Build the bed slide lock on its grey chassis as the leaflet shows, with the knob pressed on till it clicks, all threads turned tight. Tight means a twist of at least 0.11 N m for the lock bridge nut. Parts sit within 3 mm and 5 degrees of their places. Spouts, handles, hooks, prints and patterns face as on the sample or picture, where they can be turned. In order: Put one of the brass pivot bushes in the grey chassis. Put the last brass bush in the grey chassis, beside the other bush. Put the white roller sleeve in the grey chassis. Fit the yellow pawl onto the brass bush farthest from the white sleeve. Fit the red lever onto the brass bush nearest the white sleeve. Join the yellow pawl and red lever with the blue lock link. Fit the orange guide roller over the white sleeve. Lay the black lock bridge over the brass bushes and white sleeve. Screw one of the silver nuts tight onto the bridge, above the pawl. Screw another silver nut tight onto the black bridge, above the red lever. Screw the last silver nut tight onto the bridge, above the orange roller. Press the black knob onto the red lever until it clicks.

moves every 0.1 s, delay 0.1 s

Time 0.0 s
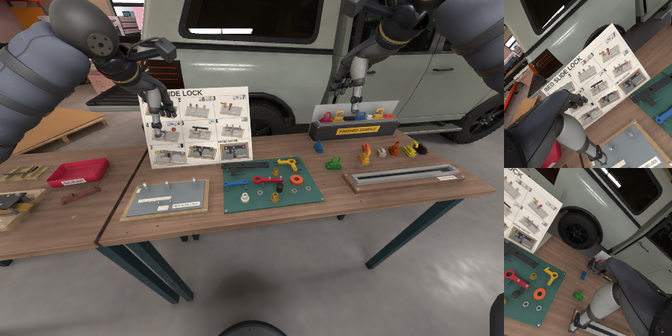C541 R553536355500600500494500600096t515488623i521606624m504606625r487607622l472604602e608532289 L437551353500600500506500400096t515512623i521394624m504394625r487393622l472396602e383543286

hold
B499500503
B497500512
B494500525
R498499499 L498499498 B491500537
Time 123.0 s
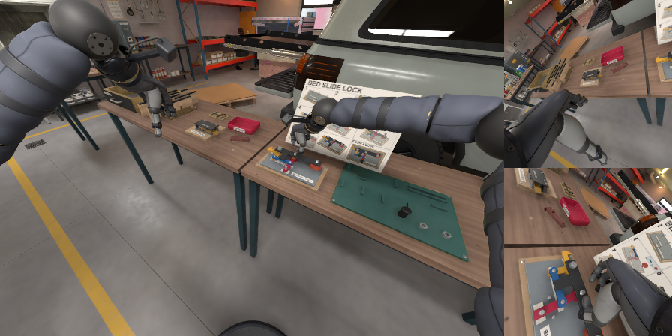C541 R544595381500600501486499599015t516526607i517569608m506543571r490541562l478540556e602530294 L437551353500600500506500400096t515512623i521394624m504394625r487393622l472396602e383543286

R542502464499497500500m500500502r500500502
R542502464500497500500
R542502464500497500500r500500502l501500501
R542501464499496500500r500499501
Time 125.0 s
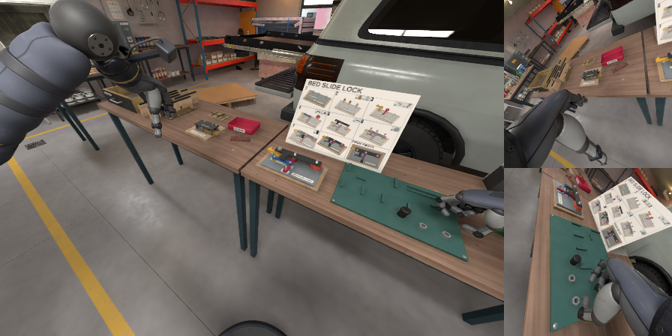C541 R631603306499600500465500594015t517526607i517569608m506543574r490540566l478539560e627578210 L437551353500600500506500400096t515512623i521394624m504394625r487393622l472396602e383543287

R502517498
R500508500
hold
R499500500
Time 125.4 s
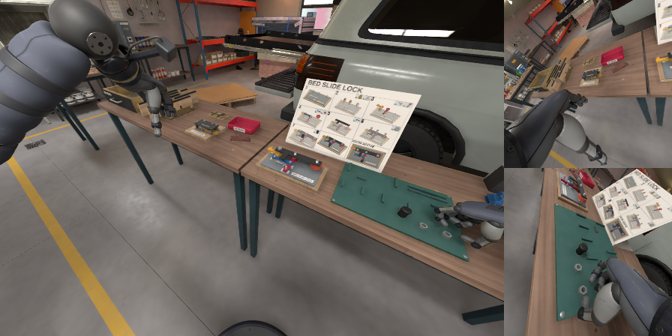C541 R632609304500600500465500594015t517526607i517569608m506543574r490540566l478539560e626579209 L437551353500600500506500400096t515512623i521394624m504394625r487393622l472396602e383543287

hold
hold
hold
R500504500500502500500
R499509500500504500500
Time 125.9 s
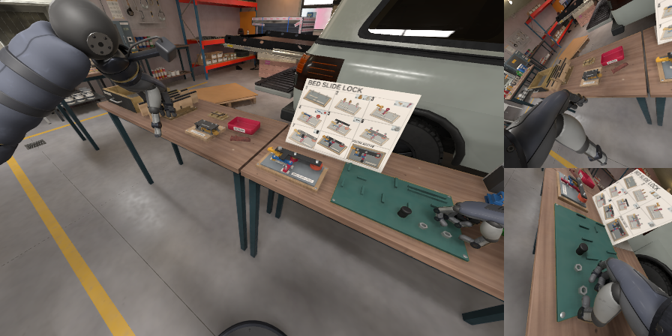C541 R632609304500600500465500594015t517526607i517569608m506543574r490540566l478539560e626579208 L437551353500600500506500400096t515512623i521394624m504394625r487393622l472396602e383543287

R499510500500504500500
R500509500
R500507500
R500505500
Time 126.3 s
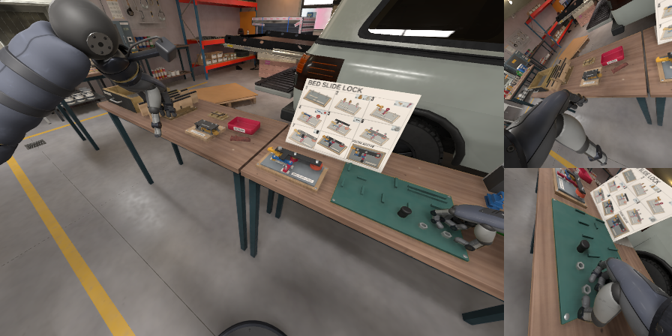C541 R632613305500600500469500595015t517526607i517569608m506543574r490540566l478539560e626580207 L437551353500600500506500400096t515512623i521394624m504394625r487393622l472396602e383543287

hold
hold
Rt501504500i501496500
Rt501505500i501495500
hold
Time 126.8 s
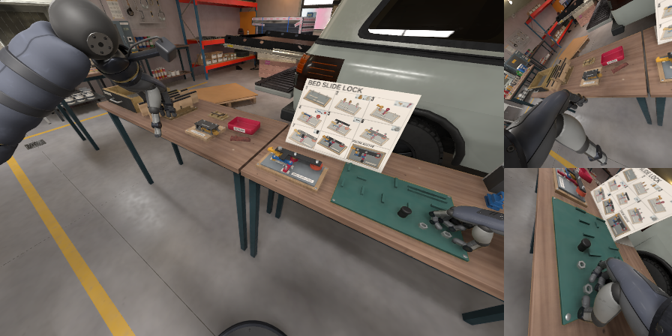C541 R632614305500600500469500595013t517527607i518567607m506543574r490540566l478539560e626580207 L437551353500600500506500400096t515512623i521394624m504394625r487393622l472396602e383543287

Ri500496501
Ri500496501
Rt500501500i500496501
Rt500502500i501495500
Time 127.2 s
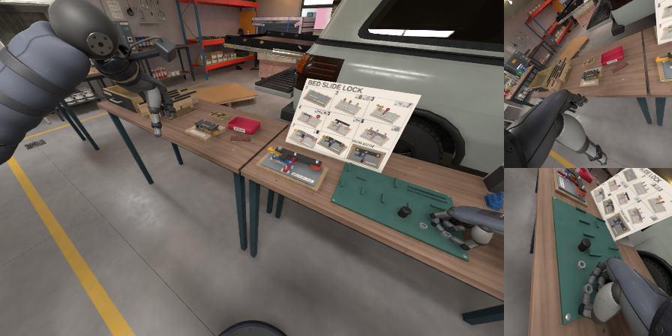C541 R632614305500600500469500595007t518531607i518562608m506543574r490540566l478539560e626580207 L437551353500600500506500400096t515512623i521394624m504394625r487393622l472396602e383543287

Rt500500499i500499500
Rt500502499i500498499m500500499r500500499l500500499
Rt500504498i500497498m500500497r500500497l501500497
hold
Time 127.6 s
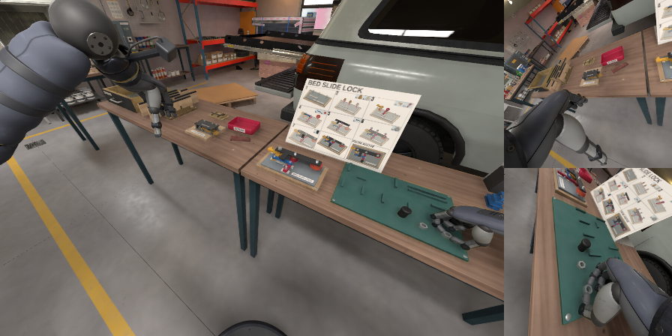C541 R632614305500600500469500595006t517530606i518560608m506543574r490540566l478539559e626580207 L437551353500600500506500400096t515512623i521394624m504394625r487393622l472396602e383543287

R500498500t501504498i501495498m500500497r500500497l501501497
R500494500m500500497r500500497l501501497
R500491500m500500497r500500497
R500489500t500503499m500500497r500500497l500500498
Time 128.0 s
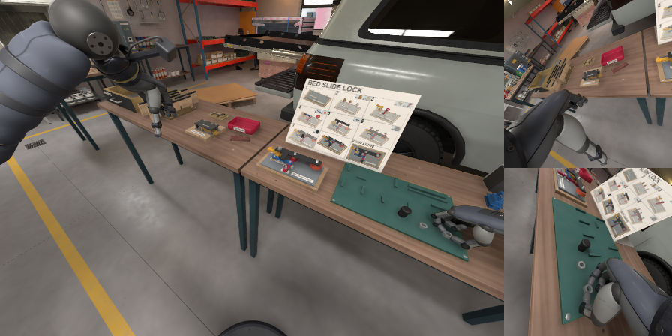C541 R632613304500600500469500595004t518532606i518560608m507543570r490540562l479540556e626579207 L437551353500600500506500400096t515512623i521394624m504394625r487393622l472396602e383543286

R499483500500499500500m500500497r500500497l500500498e501500504
R497479503
R487476512500497500500m500500497r500501498l500501498
R475478522500495500500
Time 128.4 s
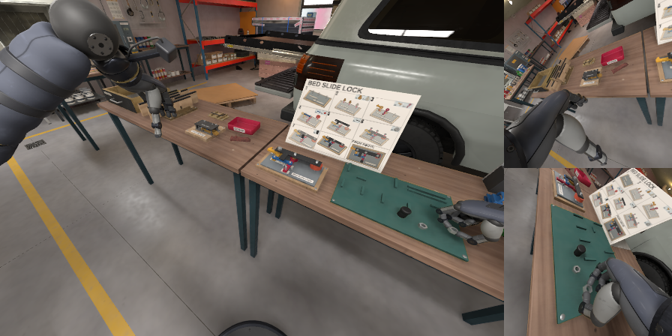C541 R631605306500600500468500595004t518532606i518560608m507543566r490540559l479540553e627578211 L437551353500600500506500400096t515512623i521394624m504394625r487393622l472396602e383543287

R466485531500494500500
R461494535500493500500m500501499r499501499l500501499e511482531
R459498536500492500500e510480534
R460498536501492500500
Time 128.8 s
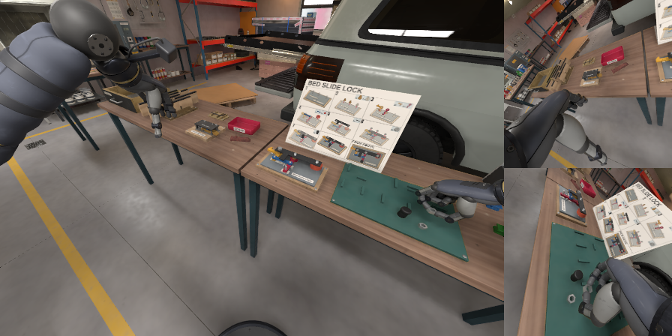C541 R616600319500600499458501591005t518532606i518560608m507544564r490541558l479541552e632569224 L437551353500600500506500400096t515512623i521394624m504394625r487393622l472396602e383543286

R460498536501491501500r500502499
R459498536500491501500
R459498536500490500500
R460498536501490500500
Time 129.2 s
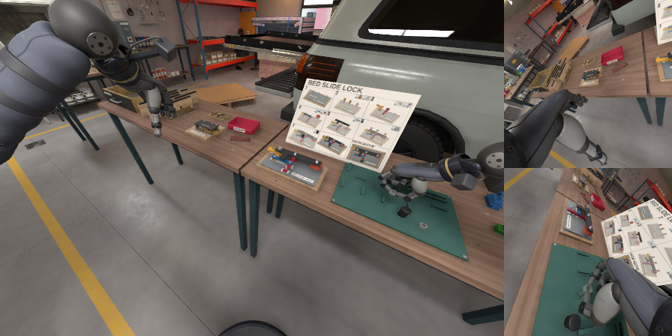C541 R598599334500600499447501585005t518532606i518560608m507544564r490543557l478541551e634555242 L437551353500600500506500400096t515512623i521394624m504394625r487393622l472396602e383543287

R460498536501490500500
R460498536501490501500
R459498536501490501500
R459498536501490500500
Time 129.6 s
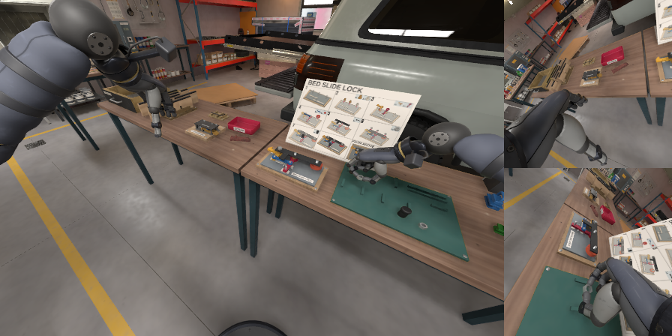C541 R583598348500600499436500577005t518532606i518560608m507544564r490543556l478541551e630547258 L437551353500600500506500400096t515512623i521394624m504394625r487393622l472396602e383543287

R459498536500490500500
R460497536500491500500
R460497536501492500500e468492544
R460498536501492500500e466495540
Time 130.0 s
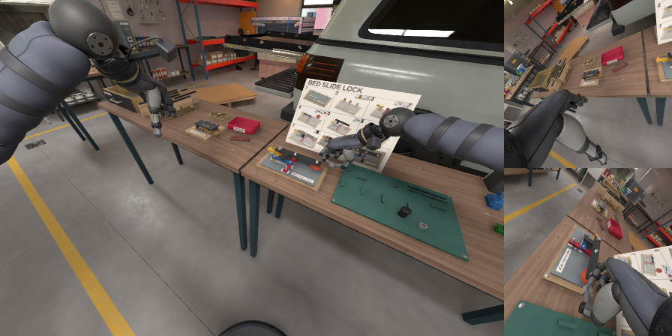C541 R563597366500600499424501565005t518532606i518560608m507544564r490543556l478541551e615540284 L437551353500600500506500400096t515512623i521394624m504394625r487393622l472396602e383543286

R460498535501493500500e463499539
R461499534501494500500e462503535
R467500530501495501500e465505529
R474503523500497501500
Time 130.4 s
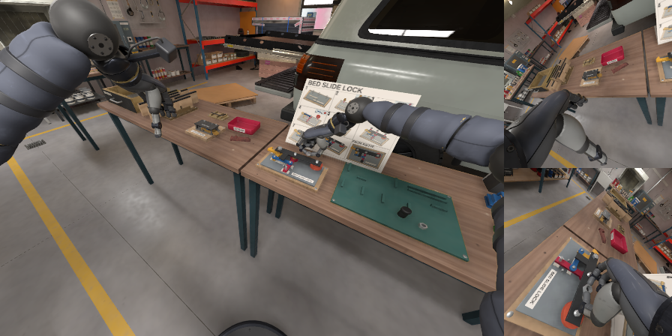C541 R546597381500600500418500557005t518532606i518560608m507544564r490543556l478541551e599541300 L437551353500600500506500400096t515512623i521394624m504394625r487393622l472396602e383543286

R485507513500499500500
R493509506
R499506502
R501502500501500500500
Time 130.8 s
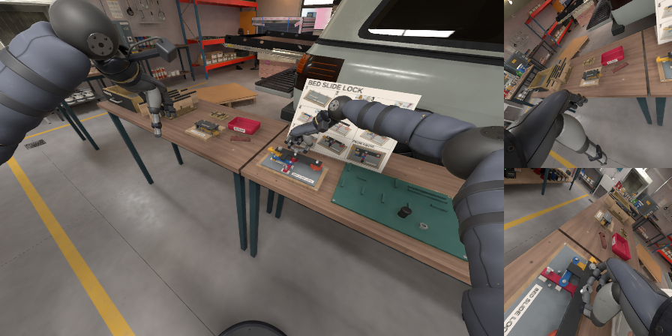C541 R540600386500600499417500555005t518532606i518560608m507544564r490543556l478541551e593543304 L437551353500600500506500400096t515512623i521394624m504394625r487393622l472396602e383543286

hold
hold
hold
R500501500
R500503501499500500500
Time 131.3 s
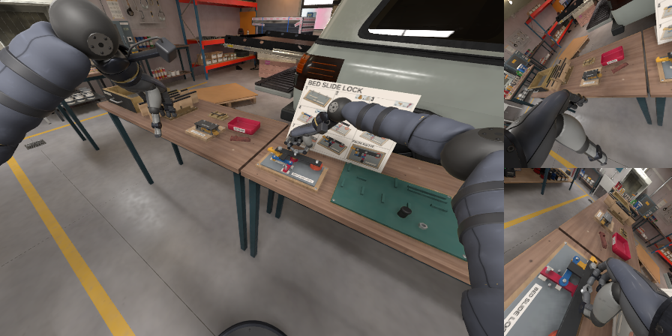C541 R541600386500600500417500555005t518532606i518560608m507544564r490543556l478541551e594543304 L437551353500600500506500400096t515512623i521394624m504394625r487393622l472396602e383543286

R500504501
R500504500
R500503499
R500502499500502500500
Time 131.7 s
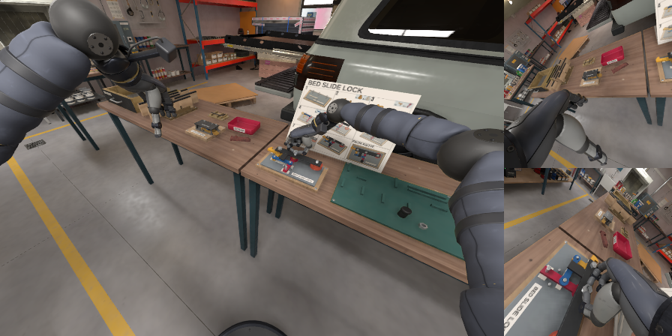C541 R541602387500600499417500555005t518532606i518560608m507544564r490543556l478541551e593544304 L437551353500600500506500400096t515512623i521394624m504394625r487393622l472396602e383543286

R500501500500509500500
R501500500500517500500
R501500499500524500500e504477493
R501500499500529499500e501474493
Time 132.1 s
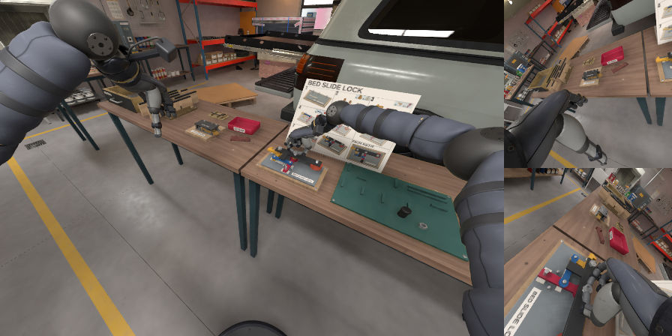C541 R541602387499600499428500569005t518532607i518560608m507544564r490543556l478541551e595539302 L437551353500600500506500400096t515512623i521394624m504394625r487393622l472396602e383543286

R501500499500531499500e500480494
R501500499500531500500e499488497
R501500499500528501500e499495499
R501500499500523501500e499501501
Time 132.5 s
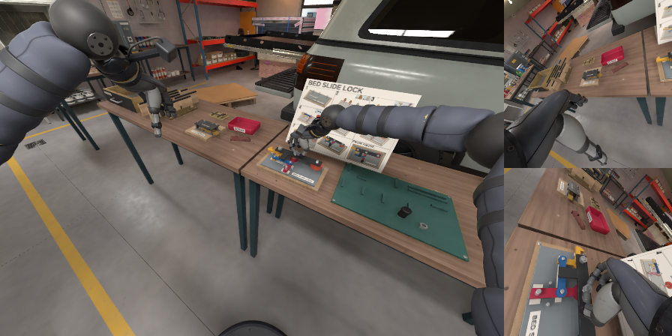C541 R541602386500600499460501592005t518532607i518560608m507544564r490543556l478541551e595533301 L437551353500600500506500400096t515512623i521394624m504394625r487393622l472396602e383543286

R500500499500513500500
hold
hold
hold
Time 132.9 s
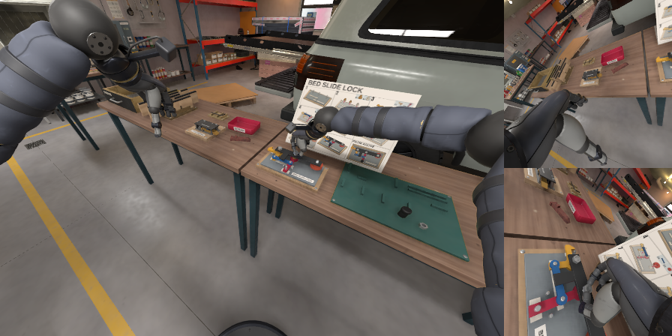C541 R541602386499600500480500598005t518532606i518560608m507544564r490543556l478541551e595533301 L437551353500600500506500400096t515512623i521394624m504394625r487393622l472396602e383543286

R500501499t499501499i500497499
R498502497t499500500i500499500
R494502489t500498500i500502500
R491501483t501496501i500502500
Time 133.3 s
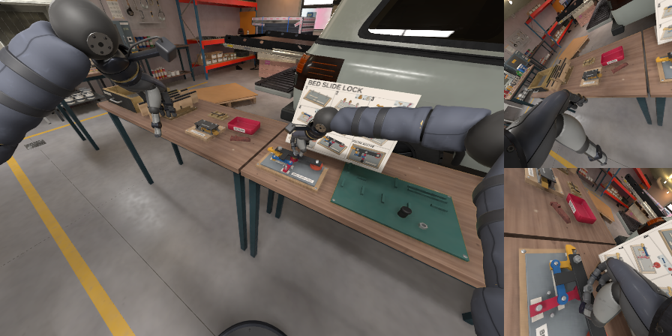C541 R540602384499600500480500598007t517532606i518563609m507544564r490543556l478541551e595533300 L437551353500600500506500400096t515512623i521394624m504394625r487393622l472396602e383543286

R496501490t501495501i500502499
R505500501501501500500t500496500i500501499
R510499506i500503499
R514500505
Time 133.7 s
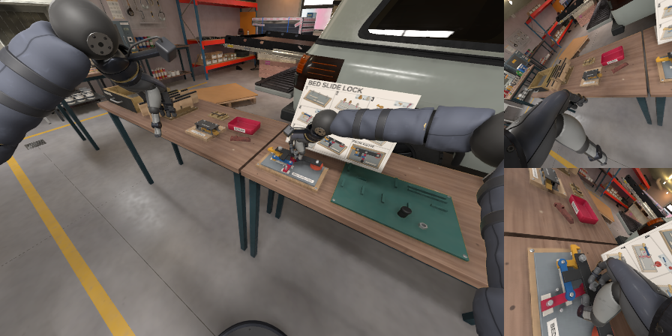C541 R540603383499600500480500598014t518527607i518568609m507544564r490543556l478541551e596533300 L437551353500600500506500400096t515512623i521394624m504394625r487393622l472396602e383543286

R516500499
R513500497500500500500i500497499
R504499510
R495500524i500496499
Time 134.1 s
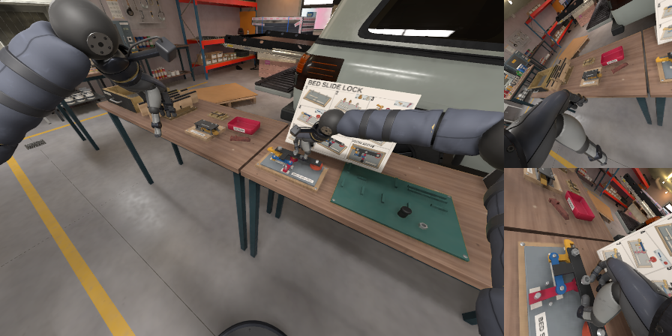C541 R544603385499600500480500598014t518526607i518567608m507544564r490543556l478541551e597534300 L437551353500600500506500400096t515512623i521394624m504394625r487393622l472396602e382543287

R491500518t500501500i500499500m500500503r500499502l500499501
R491500502m500499506r500498504l501497503
R490498494r500500504e496494501
R486499495i500501500r500500503e493494503
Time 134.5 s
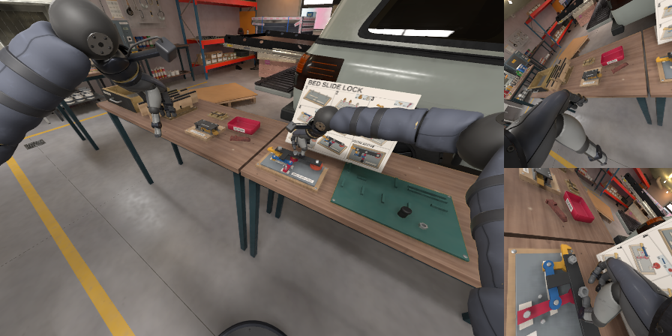C541 R541603388500600500480500598013t516526607i518566608m507543569r490541560l479539554e593535302 L437551353500600500506500400096t515512623i521394624m504394625r487393622l472396602e382543287

R484499501r500500502l500500501
R486500503
R496500489t501503498r500499501l500501501
R505499475
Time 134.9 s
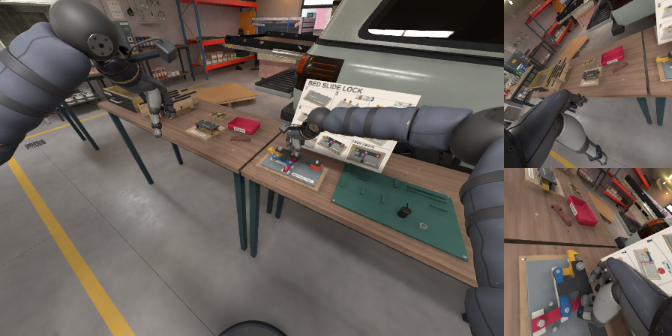C541 R537603386500600500480500598013t518527606i518567607m507543570r490541562l479539555e593534302 L437552353500600500506500400096t515512623i521394624m504394625r487393622l472396602e383543286

R509499482t500500499m500500502r500500502l500500502
R509499498t499499500m500500503r500500502
R510501506t499499501
R515501505i499499500r500499502l501500502e505499496 L500501502
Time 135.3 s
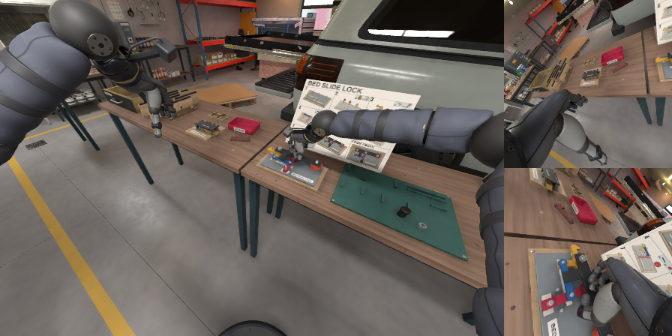C541 R540603383500600500480500598013t518527606i518568608m507543572r490541564l478539557e596533300 L437551353500600500506500400096t515512623i521394624m504394625r487393622l472396602e383543286

R518501499
R515500497
R505500510i500496499l500500501
R494500525 L498500499
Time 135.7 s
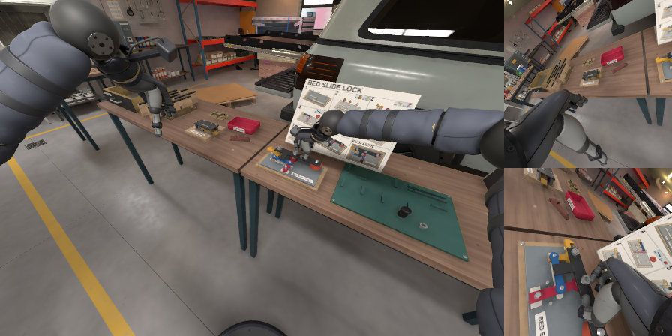C541 R545603384499600500480500598013t517527607i517568608m507543573r490540565l479539558e598533298 L437551353500600500506500400096t515512623i521394624m504394625r487393622l472396602e382543287

R490500518i500499500m500500501
R491501502r500500501l500500501
R490499494i500501500
R486499496t503502499
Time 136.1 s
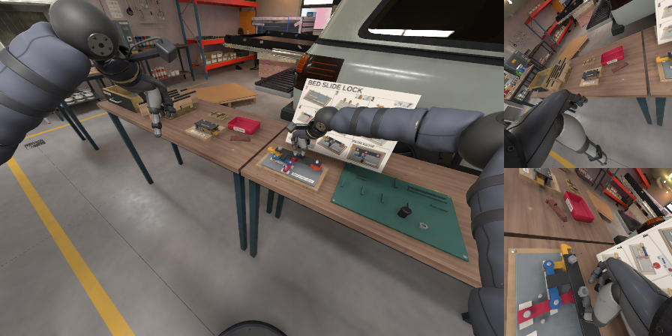C541 R541603388499600500480500598013t516526607i517566608m507543574r490540566l479539559e593535302 L437551353500600500506500400096t515512623i521394624m504394625r487393622l472396602e382543287

R485499501
R486499503
R495499490e502491496
R504500475t500502499
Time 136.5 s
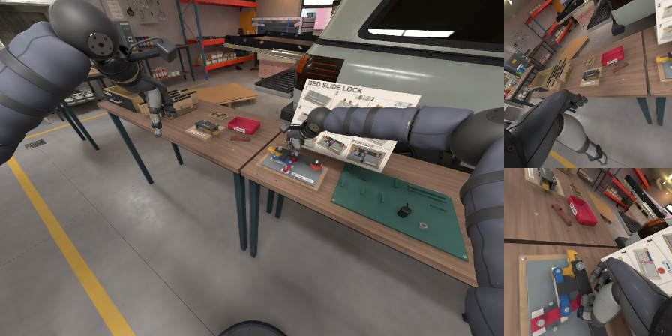C541 R537603386500600500480500598012t518527606i517567608m507543574r490540566l479539559e592533302 L437551353500600500506500400096t515512623i521394624m504394625r487393622l472396602e383543286

R509499481
R509499497t499500500
R510500506
R516501506 L500501502
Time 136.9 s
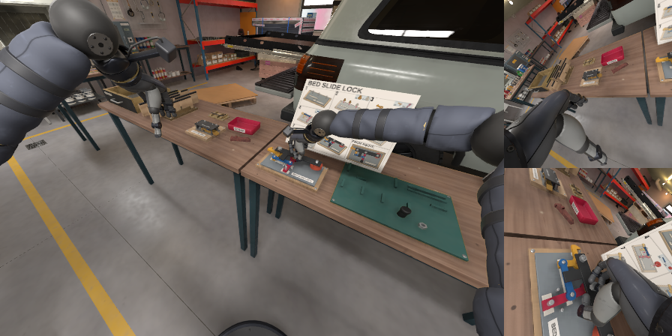C541 R539603383499600500480499598012t518528606i518567608m507543574r490540566l479539559e595532300 L437551353500600500506500400096t515512623i521394624m504394625r487393622l472396602e383543287

R519501500
R515501497i500497499e510506495
R504500510t500499500e498512505
R494500525i500497499 L498500499
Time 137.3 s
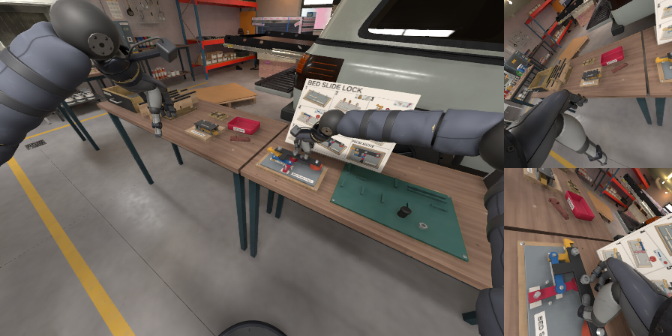C541 R544603385499600500480500598012t517528606i517566608m507543574r490540566l479539559e597535300 L437551353500600500506500400096t515512623i521394624m504394625r487393622l472396602e382543287

R490500518m500500501
R491500502i500501500
R489499494t501501500
R486499495
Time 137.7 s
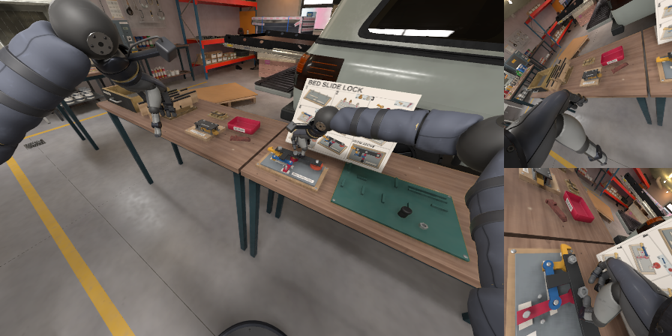C541 R541603389500600500480500598013t515527606i517567607m507543574r490540566l479539559e594536302 L437551353500600500506500400096t515512623i521394624m504394625r487393622l472396602e382543287

R484499500t503501500
R485499503
R495500490t502502499
R505501475e516491488
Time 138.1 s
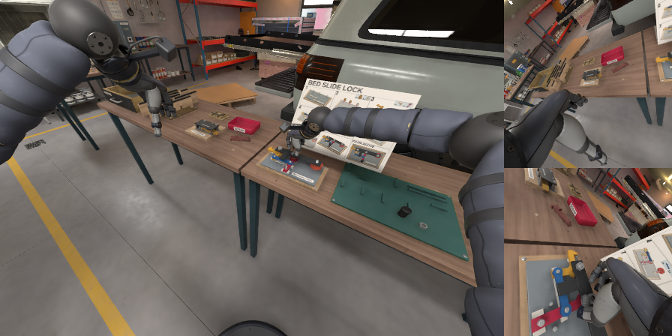C541 R537603386500600500480500598013t518527607i517567607m507543575r490540566l479539559e593536302 L437551353500600500506500400096t515512623i521394624m504394625r487393622l472396602e383543286

R510499481t499500500
R509498498
R510501506i500499500
R515502505
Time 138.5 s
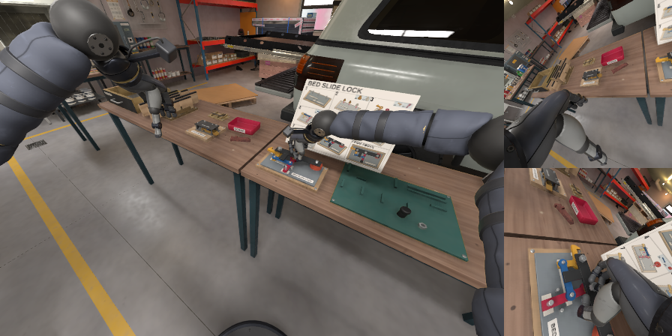C541 R539603383499600500480499598013t518527607i518568608m507543575r490540566l479539559e596534300 L437551353500600500506500400096t515512623i521394624m504394625r487393622l472396602e383543287

R518501499
R515500497i500497499 L504498499
R505500510i500496499
R494500525i500496499 L498500499
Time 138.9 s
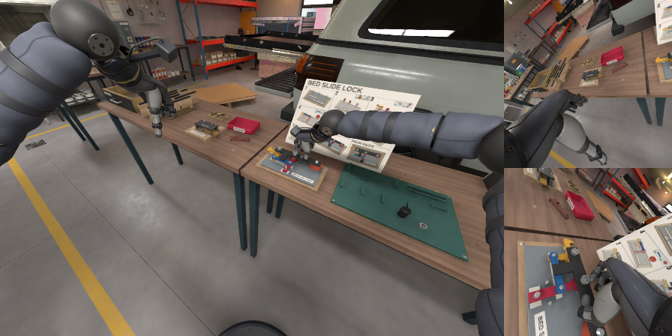C541 R545603385499600500480500598013t517527607i517566608m507543575r490540566l479539559e598536300 L438551353500600500506500400096t515512623i521394624m504394625r487393622l472396602e382543287

R489500518i500499500
R491501502i500501500
R490499494e496494501
R486499495
